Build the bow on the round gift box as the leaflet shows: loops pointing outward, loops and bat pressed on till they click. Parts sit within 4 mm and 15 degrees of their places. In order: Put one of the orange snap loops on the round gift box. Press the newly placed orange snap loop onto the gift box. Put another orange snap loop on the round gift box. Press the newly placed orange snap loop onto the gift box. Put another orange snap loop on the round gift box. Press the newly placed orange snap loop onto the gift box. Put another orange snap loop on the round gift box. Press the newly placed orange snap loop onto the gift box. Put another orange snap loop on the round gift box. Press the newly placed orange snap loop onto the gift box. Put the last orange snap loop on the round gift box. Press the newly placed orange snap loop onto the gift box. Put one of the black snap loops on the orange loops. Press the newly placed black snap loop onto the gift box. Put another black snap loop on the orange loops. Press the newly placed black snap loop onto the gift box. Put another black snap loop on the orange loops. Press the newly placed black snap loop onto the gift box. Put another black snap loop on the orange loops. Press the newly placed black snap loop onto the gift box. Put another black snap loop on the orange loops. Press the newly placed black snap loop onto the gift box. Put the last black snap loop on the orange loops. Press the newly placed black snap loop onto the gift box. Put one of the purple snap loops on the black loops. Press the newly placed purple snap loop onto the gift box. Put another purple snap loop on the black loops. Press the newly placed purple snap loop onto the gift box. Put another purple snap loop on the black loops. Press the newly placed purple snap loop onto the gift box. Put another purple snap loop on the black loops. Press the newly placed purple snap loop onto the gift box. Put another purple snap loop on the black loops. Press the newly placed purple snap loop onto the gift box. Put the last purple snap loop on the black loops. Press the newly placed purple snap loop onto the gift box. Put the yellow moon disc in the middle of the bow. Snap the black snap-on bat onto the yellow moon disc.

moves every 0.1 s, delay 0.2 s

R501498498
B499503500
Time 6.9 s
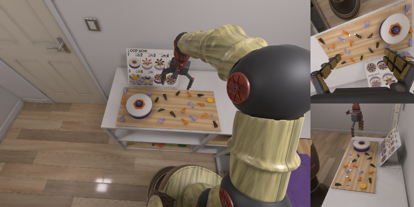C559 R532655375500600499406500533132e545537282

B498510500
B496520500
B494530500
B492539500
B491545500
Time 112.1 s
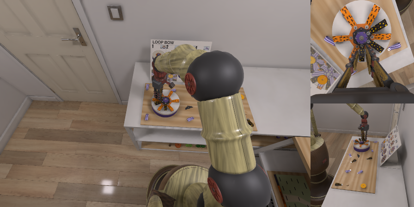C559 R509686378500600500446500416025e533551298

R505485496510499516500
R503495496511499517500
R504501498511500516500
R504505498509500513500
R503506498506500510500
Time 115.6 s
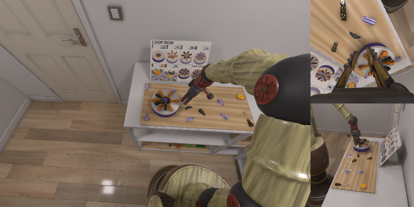C559 R556680364484598510432496427032e558539281

R550527486494505491500
R544525487495505492500
R536522488496504493500
R526518491497504495500
R516513494498502496500
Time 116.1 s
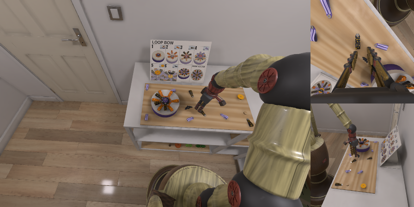C559 R577692358495600503425498433032e564544287

R508507497499501497500
hold
hold
hold
R499506499
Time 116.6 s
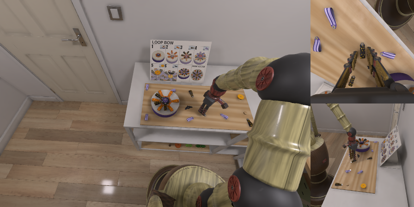C559 R583697357500600500424500435032e567547291

R498513500
R498514500
R500510500
hold
R501500498
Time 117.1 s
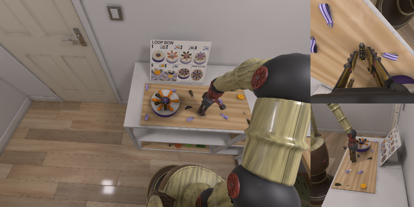C559 R582702357500600500424500435032e567549294

hold
R501499499500500500481
hold
hold
R500498499
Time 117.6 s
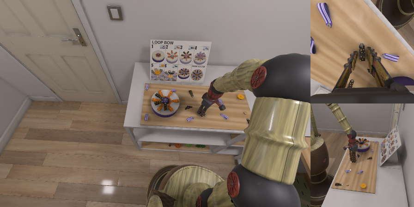C559 R582703357500600500424500435032e567550295

hold
hold
hold
hold
hold
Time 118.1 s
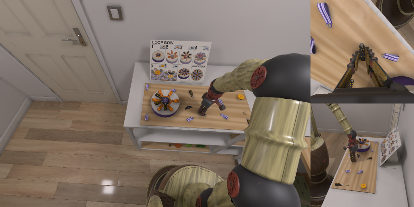C559 R582703357500600500424500435018e567550295

R501498499500500500492
hold
hold
hold
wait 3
R499488499501501500500
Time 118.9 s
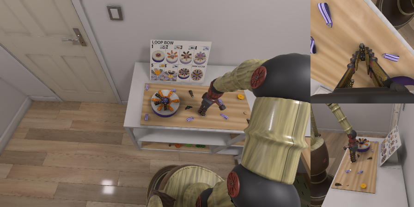C559 R582703357500600500424500435018e567550295

R495477500501502500504
R486466505500506500500
R476464509499511501500
R466464515500514501500
R460468517500515501500
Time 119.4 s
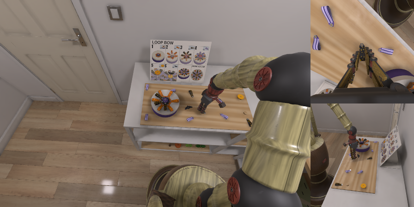C559 R577692359501600500418501442017e563545289

R457472518500515501500
R455475518500515501500
R454478518500515501500
R453480520500515501500
R452483520500514501500
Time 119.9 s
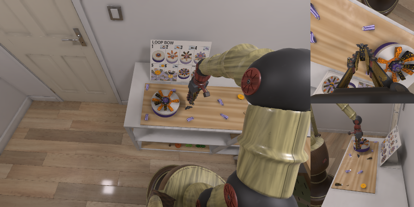C559 R557679368501600500407501463017e555542287

R452486520500514501500
R452489520501515501500
R452495519501515501500
R457506518501514501500
R465517514500512501500
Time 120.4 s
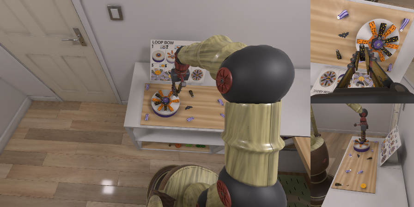C559 R533672378501600500401501489017e545543291

R480522508500509501500
R492520503501505501500
R500513499
R501506498
hold
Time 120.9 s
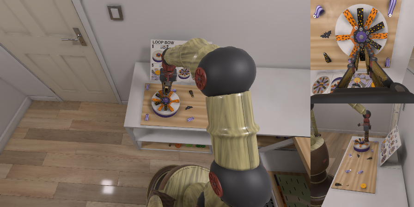C559 R520681384500600500400500505017e538550299

hold
hold
hold
R501501499
R501505498
R501507498
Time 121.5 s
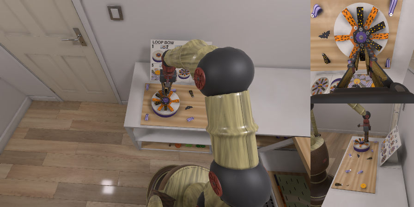C559 R520683384500600500400500505017e538551300

R501507499500500500510
R501504499500500500508
hold
hold
hold
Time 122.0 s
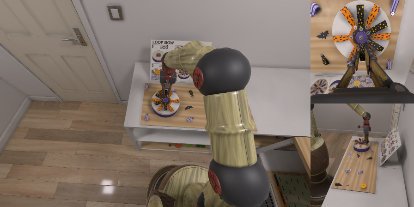C559 R520686384500600500400500505017e538552301

hold
R501496498501500500500
R501488496507500500500
R501480494513500500475
R501478493518500499500
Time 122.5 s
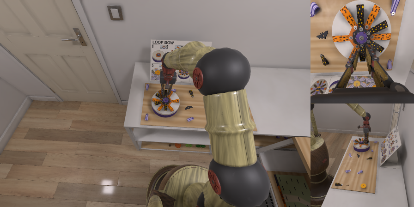C559 R520686384500600500400500505025e538552301

R501485493519500499500
R501496495520500499500
R501502496519500499500
R500505496516500499500e497501487
R499505496512500499500e498503493
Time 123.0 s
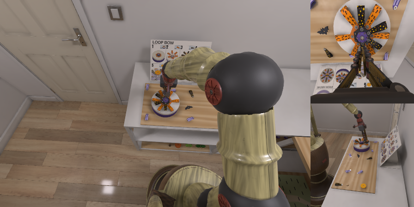C559 R521680382501596529400500505000e539543286

hold
R500500498502500500500
hold
hold
R501502499
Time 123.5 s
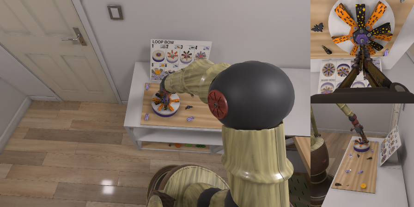C559 R521681381502589545400500505000e539542281

R501505499
R501506498
R501504497
R501509495
R502514493
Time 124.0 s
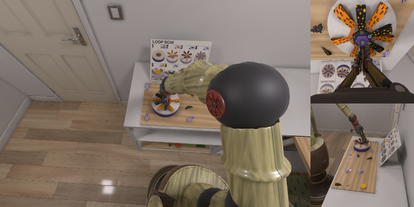C559 R521683381502589545400500505000e539543281

R502514493
R502514493
R502514493
hold
R502512493498500499532
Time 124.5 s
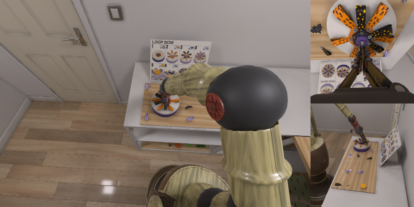C559 R520684381502588547400499505000e538545282

R502505496
R501495499
R502481500
R506467501499499500500
R518464503496497499500
R530472507492494498500
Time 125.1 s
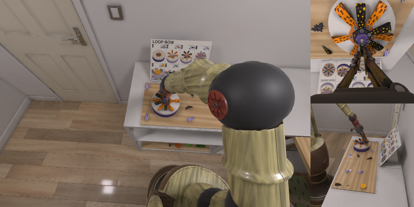C559 R521679381503589545400500505013e539542280

R540488512489493498500
R546501515488492498500
R548512514489492497500
R547516513490492497500
R545520512489492498500
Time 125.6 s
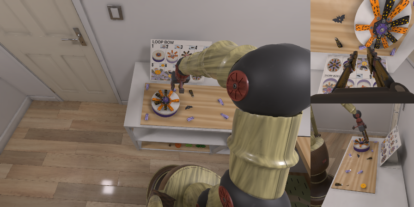C559 R541673387501596529400503492032e547539287

R544522512489491498500
R542526512490491498500
R539528511490492499500
R532527509491493499500
R525526506493494499500
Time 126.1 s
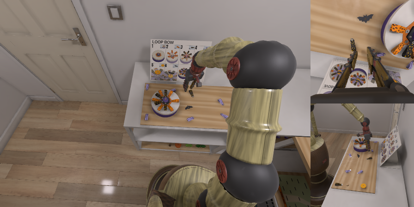C559 R560685393500599511403503477032e555548301

R515521502495495499500
R506515500497497500500
R501507499
R500502498500500500500
R501498499
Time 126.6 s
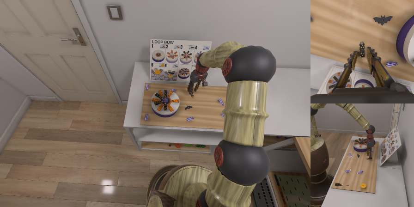C560 R569697395500600500405500469032e561561313

hold
R501499499
R501505499500501500500
R501511499
R501513499500501500500
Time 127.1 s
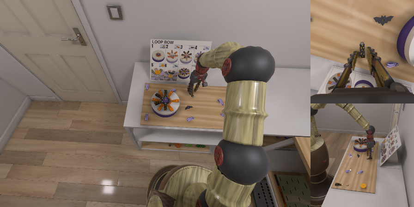C559 R569697396500600500405500469032e561561314

R500510499
hold
hold
hold
R501498499500500500481
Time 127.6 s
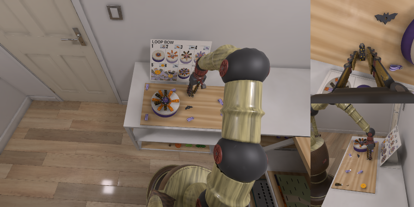C560 R569702396500600500405500470032e561564316

R501499499
hold
hold
hold
hold
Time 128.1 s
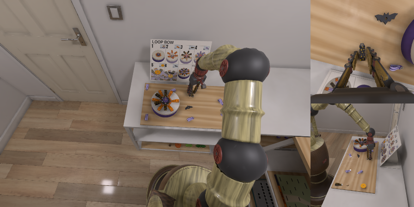C559 R569702396500600500405500470026e561564316

hold
hold
R500498499500500500492
hold
hold
hold
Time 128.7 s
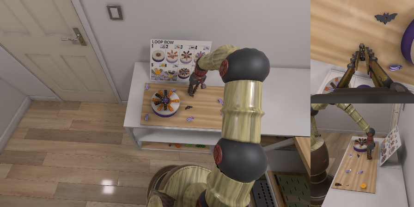C559 R569702396500600500405500470018e561564316

hold
R501498498500500500504
hold
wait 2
R499488498501502500500
R496477497501505500500
